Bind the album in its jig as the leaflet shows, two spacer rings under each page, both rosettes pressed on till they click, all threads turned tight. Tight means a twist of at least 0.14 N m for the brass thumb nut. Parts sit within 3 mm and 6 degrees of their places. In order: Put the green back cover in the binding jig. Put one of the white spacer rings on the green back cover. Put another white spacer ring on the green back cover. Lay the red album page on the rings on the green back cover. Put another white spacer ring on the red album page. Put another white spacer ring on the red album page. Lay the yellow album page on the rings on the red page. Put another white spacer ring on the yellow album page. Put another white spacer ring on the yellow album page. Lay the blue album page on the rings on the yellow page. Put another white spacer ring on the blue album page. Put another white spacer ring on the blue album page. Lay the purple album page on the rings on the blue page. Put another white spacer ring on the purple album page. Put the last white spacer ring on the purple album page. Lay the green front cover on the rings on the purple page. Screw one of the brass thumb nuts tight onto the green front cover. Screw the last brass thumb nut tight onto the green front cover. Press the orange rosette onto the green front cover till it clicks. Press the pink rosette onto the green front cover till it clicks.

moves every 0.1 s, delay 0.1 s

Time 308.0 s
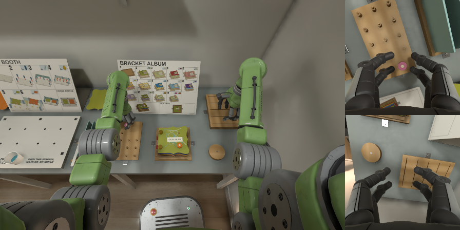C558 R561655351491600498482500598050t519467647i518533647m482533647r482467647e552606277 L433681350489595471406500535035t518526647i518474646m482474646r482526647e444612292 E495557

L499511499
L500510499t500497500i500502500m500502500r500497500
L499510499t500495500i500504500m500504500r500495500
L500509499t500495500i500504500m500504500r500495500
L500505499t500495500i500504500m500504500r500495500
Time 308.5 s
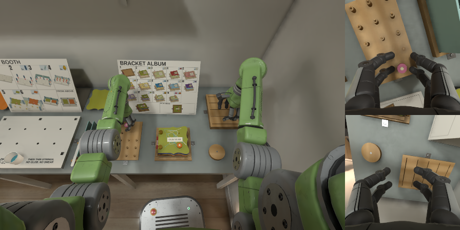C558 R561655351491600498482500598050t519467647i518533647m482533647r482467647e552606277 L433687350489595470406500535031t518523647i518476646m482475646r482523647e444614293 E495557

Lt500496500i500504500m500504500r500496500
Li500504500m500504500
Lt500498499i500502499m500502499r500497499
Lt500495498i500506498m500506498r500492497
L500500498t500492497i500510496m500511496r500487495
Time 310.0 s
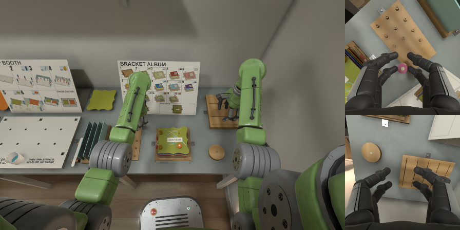C558 R561656351491600498482500598050t519467647i518533647m482533647r482467647e552606277 L457673344477595480431499572018t518517647i518483647m482481648r482520648e457616280 E495557

L549498486499529499500m500504498
L549499485499528500500m500505498r500495498
L548502486499523500500r500494498
L545505486500518499500
L537506489500512499500r500494498
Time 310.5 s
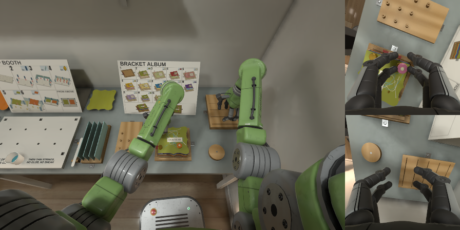C557 R561656351491600498482500598050t519467647i518533647m482533647r482467647e552606277 L481673338470595491470500595018t518517647i518483647m482481647r482519647e466618275 E495557

L525505492500507499500m500506498
L512503496500503499500r500493498
L503501498m500506497r500493497
hold
Lm500507497
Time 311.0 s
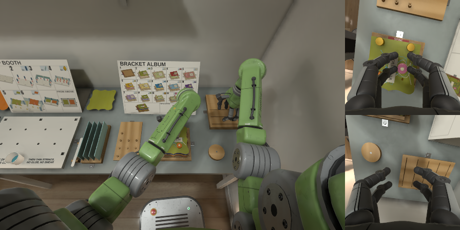C558 R561656351491600498482500598050t519467647i518533647m482533647r482467647e552606277 L493675335469595495483500599018t518517647i518483647m482481647r482519647e470619273 E495557

Lr500493498
Lm500508498
L504500500e503493503
L513501501r500492498
L519501503m500508498
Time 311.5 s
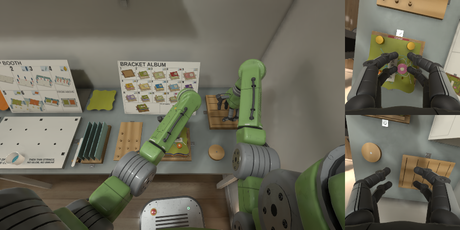C557 R561657351491600498482500598050t519467647i518533647m482533647r482467647e552607277 L495676335469595495483500598018t518517647i518483647m482481647r482519647e471619274 E495557

L519502503m500509498
L514501502
L506502500
L501503499r500491497
L499504499m500510497
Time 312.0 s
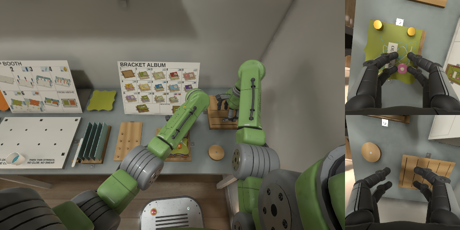C558 R561658351491600498482500598050t519467647i518533647m482533647r482467647e552607277 L502678337469595494483500598018t518517647i518483647m482481647r482519647e476616277 E495557

L499503499
hold
Lr500490497
Lm500510496
hold
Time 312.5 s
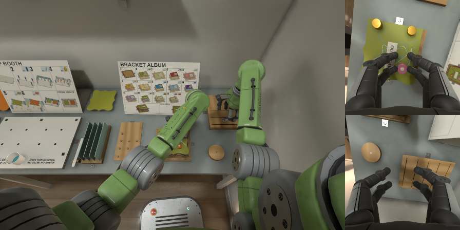C558 R561658351491600498482500598050t519467647i518533647m482533647r482467647e552607277 L502679337470595495483500599018t518517647i518483647m482481647r482519647e476617277 E495557

Lm500511496
hold
L498499498r500489497
hold
hold
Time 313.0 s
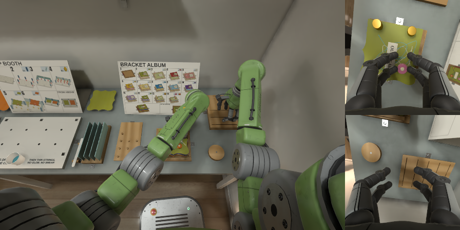C558 R561658351491600498482500598050t519467647i518533647m482533647r482467647e552607277 L502679336470595495483500599018t518517647i518483647m482482647r482519647e476617277 E495557

hold
Lt500505500i500495500m500507497r500493497
Lt500509500i500491500m500501497r500498497
Lm500500497r500499497
Lm500499498r500500498
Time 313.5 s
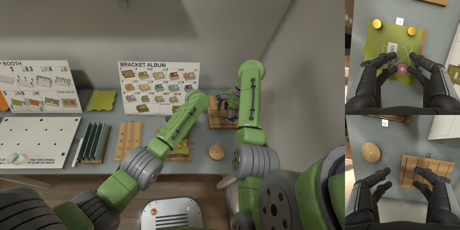C558 R561658351491600498482500598050t519467647i518533647m482533647r482467647e552607277 L502679336470595495483500598030t518524647i518477647m482481645r482519646e476617277 E495557

Lm500498500r500501499
Lm500498500r500502500
Lm500497501r500503501
Lm500496502r500505502
L499497500m500496502
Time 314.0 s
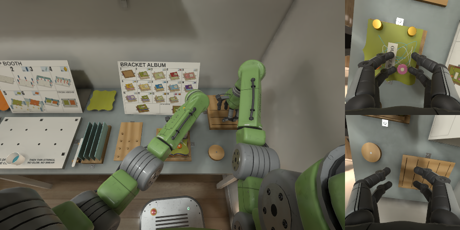C558 R561658351491600498482500598050t519467647i518533647m482533647r482467647e552607277 L502679336470595495483500599036t518526647i518474647m482477645r482522645e476617277 E495557

L499492501
L498489505
L497492511
L496498514
L497502511
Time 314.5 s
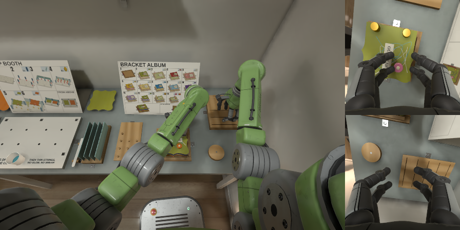C557 R561658351491600498482500598050t519467647i518533647m482533647r482467647e552607277 L501676340470595495483500599036t518526647i518474647m482474647r482525646e476615279 E495557

L498504505
L499506501
L499509498
L499513498
L499514499
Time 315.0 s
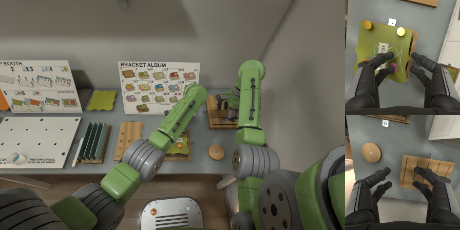C557 R561658352491600499482500598050t519467647i518533647m482533647r482467647e552607278 L501678343470595495483500599036t518526647i518474647m482474645r482525646e477615283 E495557

L499513499
Lm500501503
Lm500501504
hold
L499509498m500502505
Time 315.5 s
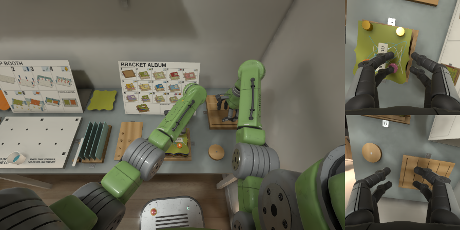C557 R561658352491600499482500598050t519467647i518533647m482533647r482467647e552607279 L501678344471596494484501599036t518526647i518474647m482473644r482525646e477615284 E495557

L499502497
L500497495m500502504
L501496489
L501497483
L501500483
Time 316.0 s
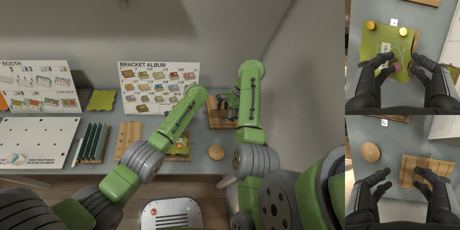C558 R561658351491600498482500598050t519467647i518533647m482533647r482467647e552607277 L501676340470595494483501599036t518526647i518474647m482476649r482525646e476614280 E495557

L501504487t500495500i500505500m500507498r500496500
L500508493r500495500
L499509498t500495500i500505500
Lt500496500i500505500m500502499r500495500
Lt500497499i500505499m500507498r500496499
